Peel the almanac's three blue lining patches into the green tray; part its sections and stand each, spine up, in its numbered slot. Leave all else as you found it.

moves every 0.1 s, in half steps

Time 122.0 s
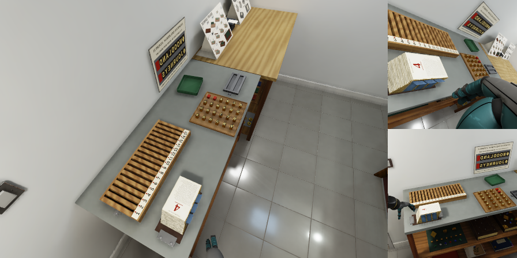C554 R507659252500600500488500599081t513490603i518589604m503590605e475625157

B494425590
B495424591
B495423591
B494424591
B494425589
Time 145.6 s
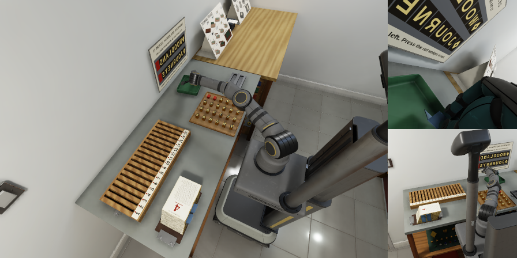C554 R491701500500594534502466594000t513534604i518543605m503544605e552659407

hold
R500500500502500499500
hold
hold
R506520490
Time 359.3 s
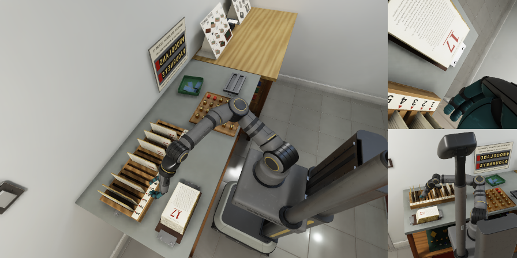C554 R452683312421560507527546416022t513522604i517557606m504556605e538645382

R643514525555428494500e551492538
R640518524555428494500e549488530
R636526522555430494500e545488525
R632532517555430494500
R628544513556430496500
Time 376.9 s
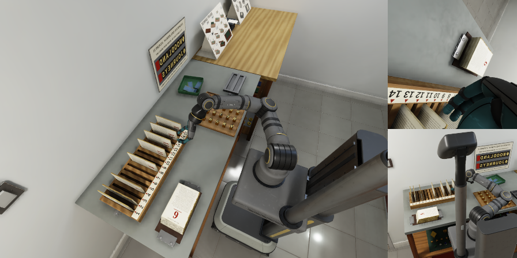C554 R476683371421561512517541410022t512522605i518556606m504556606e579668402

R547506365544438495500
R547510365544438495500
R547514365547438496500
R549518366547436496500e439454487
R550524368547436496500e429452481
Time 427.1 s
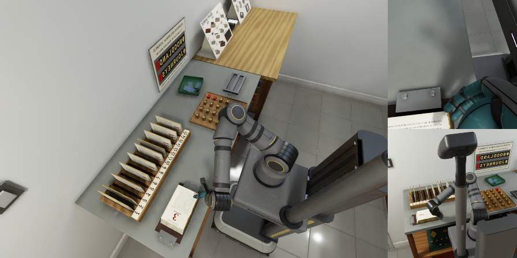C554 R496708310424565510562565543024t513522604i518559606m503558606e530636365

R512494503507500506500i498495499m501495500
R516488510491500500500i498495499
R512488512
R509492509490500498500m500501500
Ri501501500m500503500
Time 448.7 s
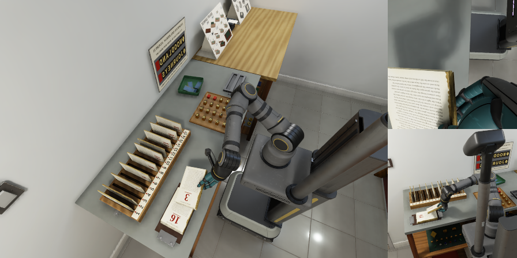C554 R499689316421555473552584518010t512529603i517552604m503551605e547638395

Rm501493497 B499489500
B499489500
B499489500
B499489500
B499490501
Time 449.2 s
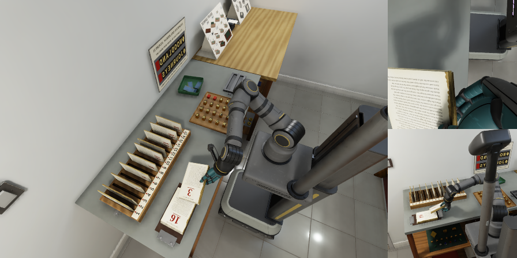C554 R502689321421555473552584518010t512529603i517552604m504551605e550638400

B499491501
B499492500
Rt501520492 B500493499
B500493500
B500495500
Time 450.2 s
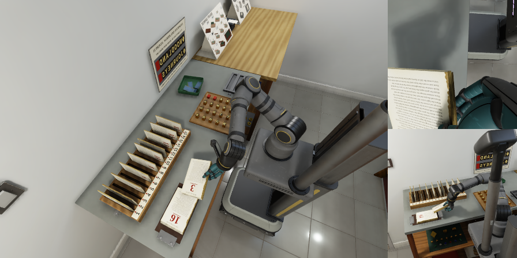C554 R504689325421555473552584518010t512529604i517552604m504551605e552638405

B500497500
B500495500
B500494500
B499493500
B499492500
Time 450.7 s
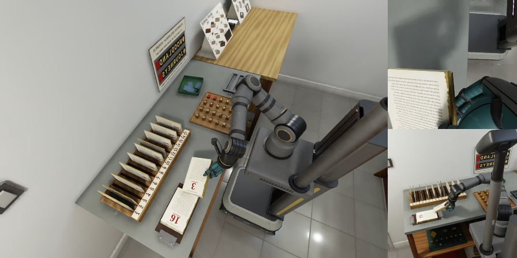C554 R506689327421555473552584518010t512529604i517552604m504551605e554638407

B499491500
B500490500
B499490500
B499489501
B499489500
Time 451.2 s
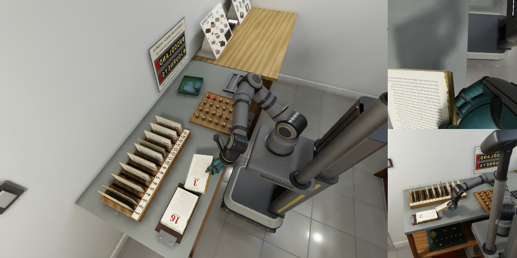C554 R508689332421555473552584518010t512529604i517552604m504551605e556638411

B499489500
B499489500
Rt502520491 B499489500
B499490500
B499490500
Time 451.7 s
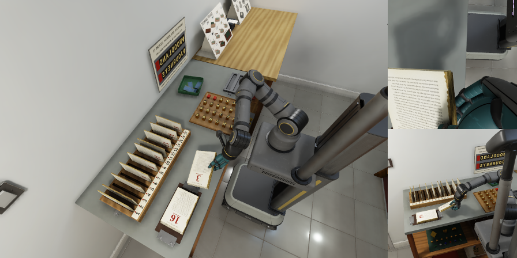C554 R511689337421555473552584518010t512529604i517552604m504551605e559638416

B499491500
B500492500
B500494500
B500495500
B499496500
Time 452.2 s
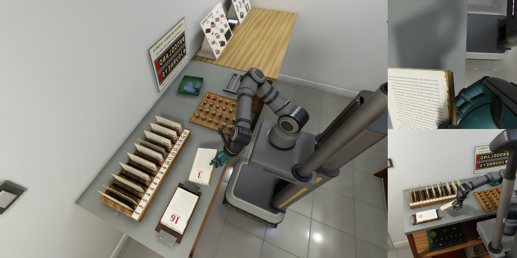C554 R513689340421555473552584518010t512529604i517552604m504551605e561638419

B500497500
hold
hold
Rt501520492 B499499500
B499497500
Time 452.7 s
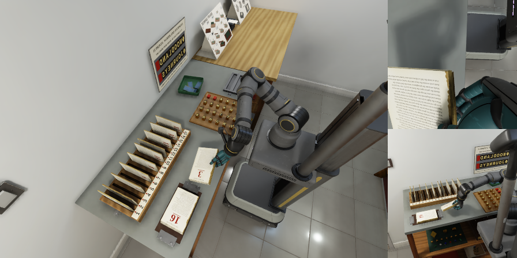C554 R513689340421555473552584518010t512529604i517552604m504551605e561638420

B499495500
B500494500
Rt501520491 B500493500
B500492500
B499491500
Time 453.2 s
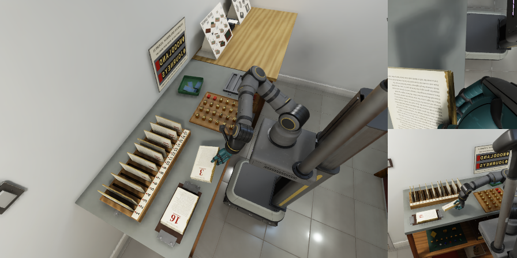C554 R515689343421555473552584518010t512529604i517552604m504551605e563638423

B499491501
B499490501
B499489500
B499489500
B499489500
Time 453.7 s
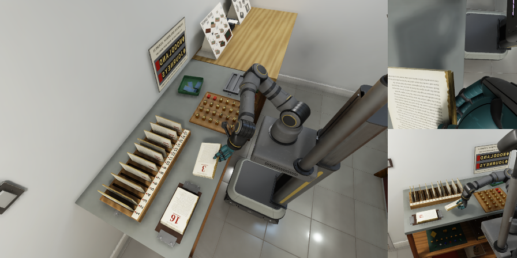C554 R518689348421555473552584518010t512529604i517552604m504551605e565638427

B499489500
B499489500
B499490500
B499490500
B499491500
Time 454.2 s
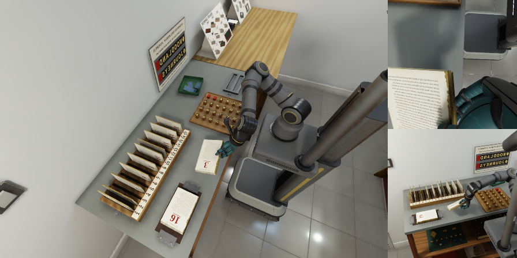C554 R520689352421555473552584518010t512529604i517552604m504551605e568638432

B499491500
Rt500520491 B500492500
B500493500
B500495500
Rm500493498 B499497500
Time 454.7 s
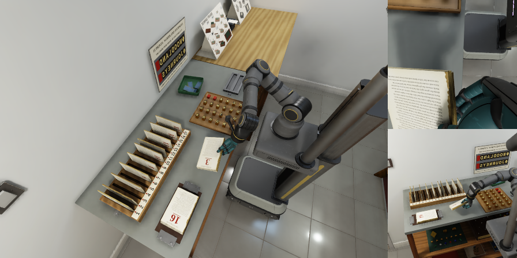C554 R522689356421555473552584518010t512529604i517552604m504551605e570638435

B500498500
hold
Rm500493497
B499499500
hold
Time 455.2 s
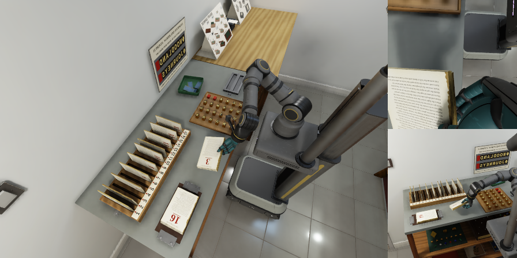C554 R522689356421555473552584518010t512530604i517552604m503551605e570638436

hold
hold
hold
hold
hold
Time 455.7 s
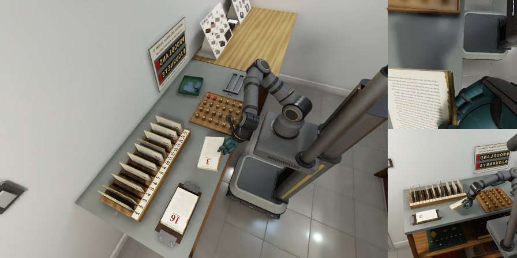C554 R523689356421555473552584518010t512530604i517552604m503551605e570638436

hold
hold
hold
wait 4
R503504492502506504500
R506510480502514508500t501520491
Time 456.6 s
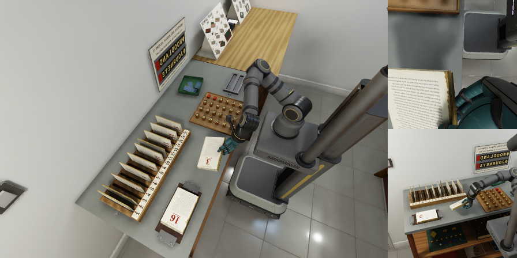C554 R523690356420554474551584517010t512530604i517552604m503551605e570638436

R509520463503524516500
R514526449506532522500
R514530440506538526500
R515532438506540526500
R514534436506542526500
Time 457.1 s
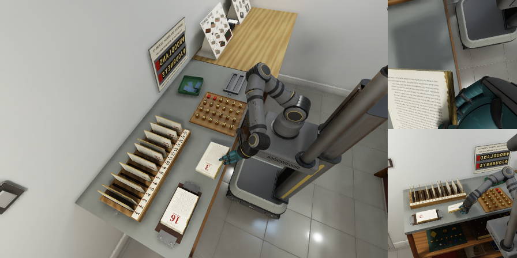C554 R525695346409542496542590510010t512530604i517552604m503551605e565632419

R514534436506542526500
R514538436504542527500
R514540436505542529500
R515550438505540529500
R514558440506538526500
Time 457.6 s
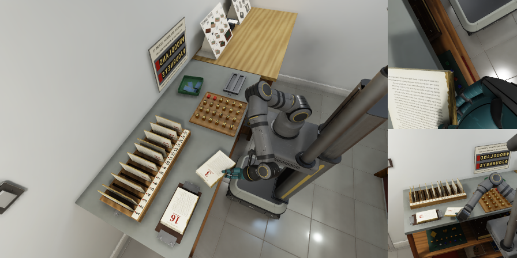C554 R527704334406525525526596504010t512530604i517552604m503551605e561635393

R511562453505530520500e492564398
R508560470502520514500
R504550485
R503536496
R502520499
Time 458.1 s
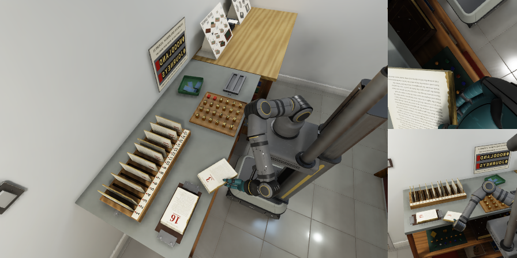C554 R528714329408516536519598503010t512530604i517552604m503551605e560645378

hold
R501502502
hold
hold
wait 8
R498508501
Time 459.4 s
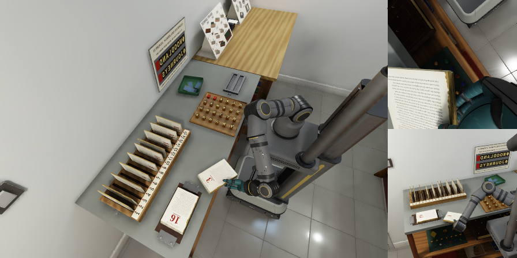C554 R528715329408517535519598503010t512530604i517552604m503551605e559645378

R498516501
R498520501500498500500
R499518503
R499514503
R499510503
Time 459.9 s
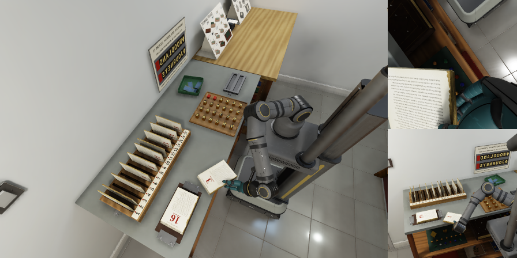C554 R528718328408517535519598503010t512530604i517553604m503551605e559647377

R499506503
hold
Rt501519492
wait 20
Rt501511496i500493498m500496499
Rt500501500i500499500m500499500
Rt500499500i500501500m500501500
Rt500499500i500502500m500502500
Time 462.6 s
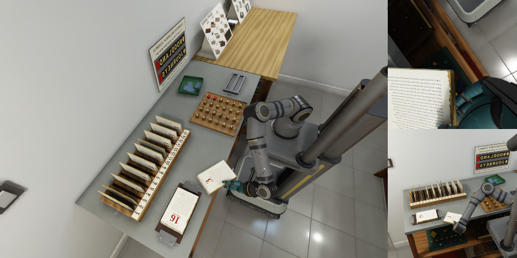C554 R528719328408517535519598503013t512528604i517554605m503553606e559647377

Rt500499500i500502500
Rt500498500i500502500m500502500
Rt500491500i500507500m500508499
Rt501491500i500509500m501508499
Ri501507500m501506499
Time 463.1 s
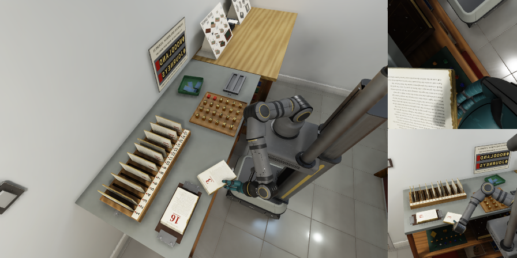C554 R528719328408517535519598503029t512521604i517563605m503561605e559647377

Ri501501500m501501500
Ri501497500m500499500
R501500502
hold
R501502502
R504502498
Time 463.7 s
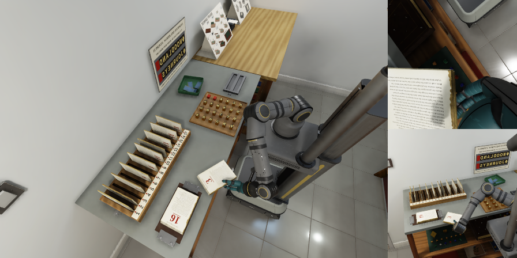C554 R528719328408517535519598503030t512519604i518561605m503561605e559647377

R511500490
R524500480
R538498469
R546494467501496497500t500493500i500506500m500506500
R548488475500488491500i500507500m500507500
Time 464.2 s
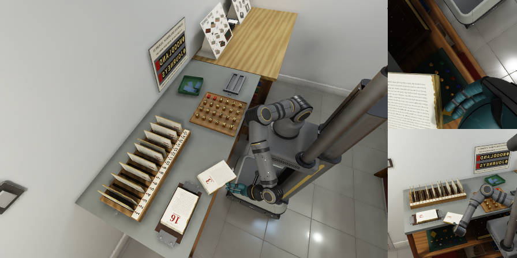C554 R533719324408517534519598503032t512518604i518562605m503562605e560649373

R550478494500478480500
R556470520498466468500
R557466542497456460500e483452596
R551466562497450455500e484454622
R535472574498448454500e488464643
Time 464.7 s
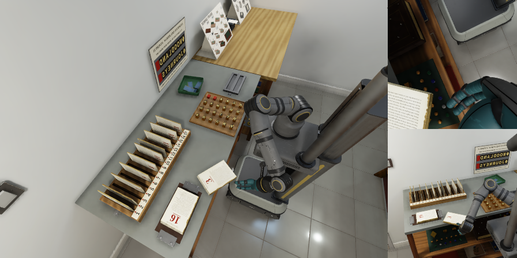C554 R544715326408536513537592508043t512512604i518568605m503568605e559641384

R513476584498448454500e494476657
R491482588498448453500e503494666
R471486589498450453500e511512665
R458490579497452455500
R451494565496458462500
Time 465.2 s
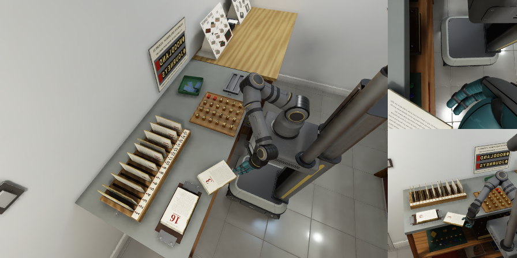C554 R543712342425564482559577525043t512512604i518568605m503568605e559640416

R455498545497464470500
R462502527499474478500
R473502513499482485500
R485502505
hold
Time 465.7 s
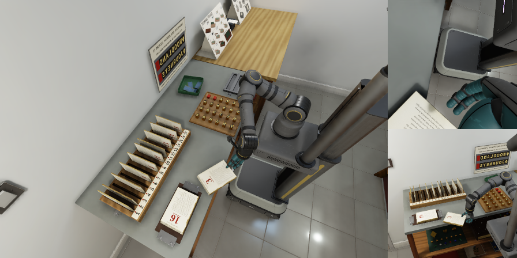C554 R536713347441574469565567535043t512512604i518568605m503568605e561645426

R498500501
hold
hold
hold
R493500499504500494500
R487500495506500489500
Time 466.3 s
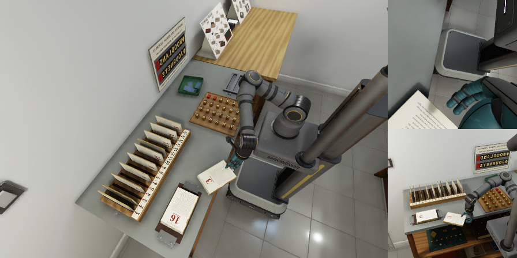C554 R536713347442575469566566536043t512512604i518568605m503568605e560646425

R482500491507500488500
R482500491
R485498492
R486498493
R486498493
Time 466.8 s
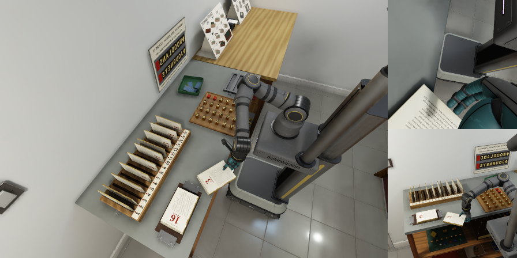C554 R532713345446579471569561538044t512512604i518568605m503568605e558647421

R483500492
R483500492
R485498492t500499501
R489498494m500499501
R495498498i499499501
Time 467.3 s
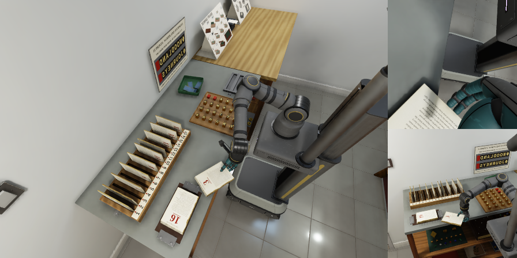C554 R530713343446579471569561538046t512511605i518569605m503569605e557647419

R504500503m500498500
R510500507498500501500m500497500
R513500509
R516498510m500498500
R511498510m500500499
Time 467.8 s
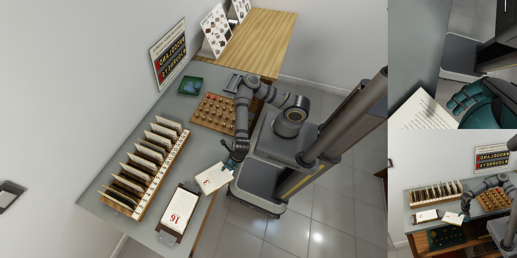C554 R532713344446579471569562538044t512511605i517567606m503567606e558647420

Rm500501500
hold
hold
R504500505495498509500t500502500i501497500m500497500
R510502507489496519500t500508500i501494500m500491500
R513502509484496527500t500511500m500492500e519494540
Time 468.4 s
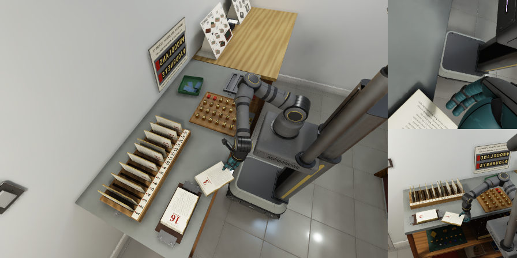C554 R532713345443576469566565537039t512513605i518565606m503564606e559646423

R516504510483494530500t500505500i500493500
R516504510481494531500t500505500i500494500m500496500
R515504508482494528500t501503499i500495499m500498499
R510504507487496519500t501511498i499492498m500495499
R504504503t500502500i500499500m500499500
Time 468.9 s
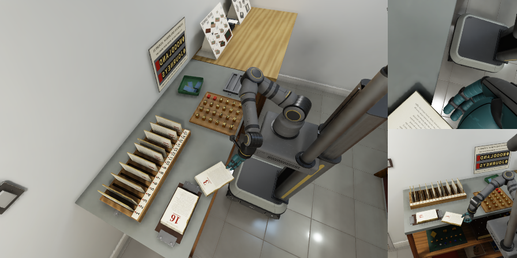C554 R535714346431559459551581530021t513523604i518555605m503557605e563644430

R496506500i500501500
R495506498
R492504497t500498500
R492500497
R489498496
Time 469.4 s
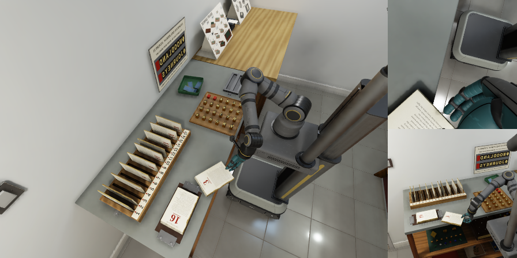C554 R534715346430558458550582530021t513522605i518556605m503557605e563645430

R489498494
R489498494
R489498494
R486498493
R485498492499500503500
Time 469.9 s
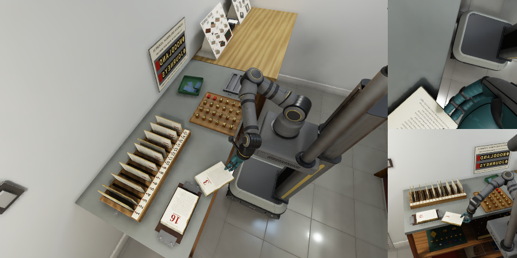C554 R533714345430558458550581530023t513522604i518558605m503559605e562645429

R485500492m500498500
Rm500497500
Rm500496500
Ri499496500m500495500
Rm500494500
hold
R483500492i500495499m500494500
R480502490m500493500
R478500486503500505500i500495499
R478500486510500511500m500492500
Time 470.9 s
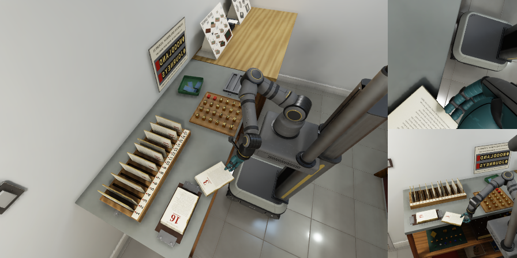C554 R533714345431559458550581531024t513522604i518558605m503559605e562645428

R479500483518500516500i500494499
R481502483522502518500m501491499
R481502483525502519500
R481502483523502520500i500493499m501490499
R481500483524500522500
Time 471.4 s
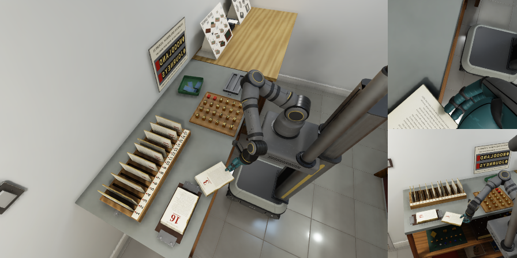C554 R533714344426559467543579544024t513522604i518559606m504559605e560641418

R481500483524500522500i500492499m500490500
R483502482526500523500
R482502480529500524500i500491498m500489499e489498421
R482504480534500526500i500498499e490504417
R482506480535500528500i500504500m501487499
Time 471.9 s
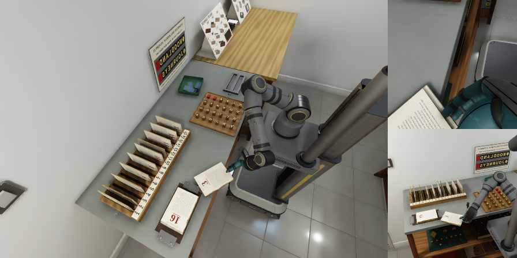C554 R534714342419554479534573559021t513522604i518551604m503560606e558639405

R483506482529500524500i500505501
R480504485517500518500m501486498
hold
Ri500501500m500484497
hold
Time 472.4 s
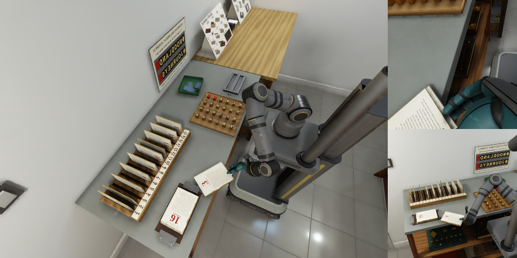C554 R534714342414550487528566570024t513522604i518556605m504560606e558639396

Rm500483496
R479502492
R485502496493498503500m500482496
R492502502489498501500m500482495
R494502507483498497500m501482495
R495500509477498493500
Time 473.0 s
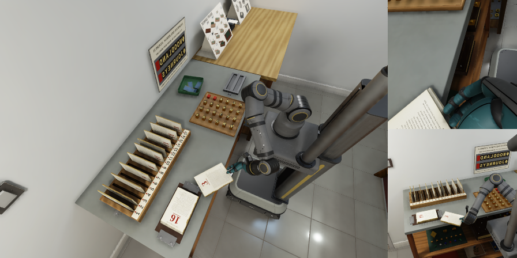C554 R534715342415550484528570566016t513522604i518557605m504545602e558639398

R505500515474500488500m501500500
R511498519474500486500m499511503
R508498516473500484500m499513503
R502500514470500483500
R501500513470500483500
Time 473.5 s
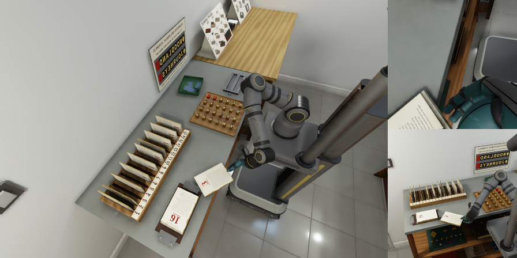C554 R535715344420554474536578552021t513522604i518557605m503555605e559638410

R500500513469500481500
R498500510470500483500
R494502507469500481500
R494504505470502483500e509532562
R493502503472502482500
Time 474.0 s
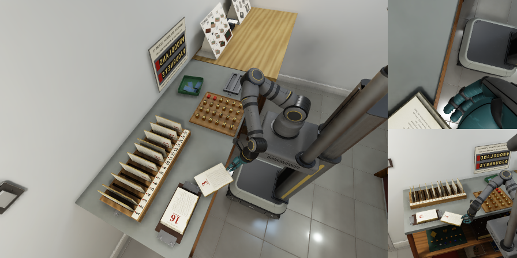C554 R535716345427557462546582535022t513522604i518557605m503556605e561641424

R495502503479502488500
R496500500
R495500498
R495500498
R492500497
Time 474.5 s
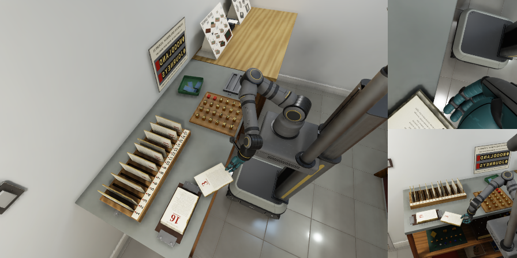C554 R534716345429557459550582529022t513522604i518557605m503556605e562645428

R489498496
R489498494
R489498494
R489498494m500500501
R486498493
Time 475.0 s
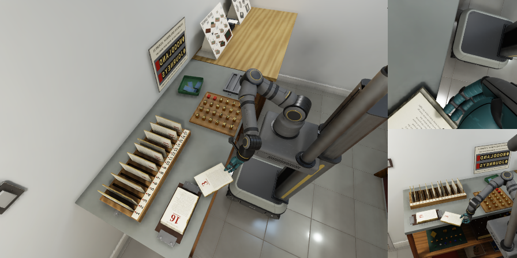C554 R532716344430558459550582529023t513522604i518557605m503558605e562645427

hold
R486500493
hold
Ri499498500m500497501
Ri499497500
Rm500496501
R483502492
R480502490i500497499
R479502488503500505500m501496501
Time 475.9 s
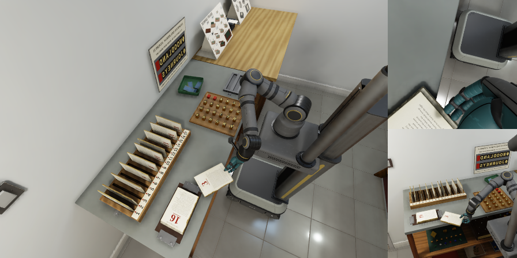C554 R532715344430559459551581530024t513522604i517558606m503558605e561645427

R478500486511500510500i500496499
R480500485518500516500m500495501
R482502484522500518500
R483502483525500519500i500493499m500495500
R483502483525500521500
